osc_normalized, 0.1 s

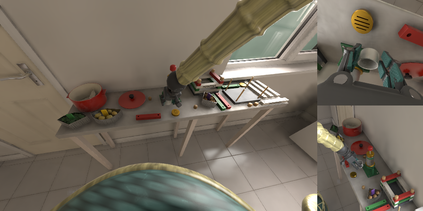R 613 61 73, 43 17 -89, -36 93 0, 57. Camera 129 16 519, 69 15 -71, 21 -98 0

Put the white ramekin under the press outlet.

[0.054, -0.051, -0.047, 0.000, 0.000, 0.000, 0.08]
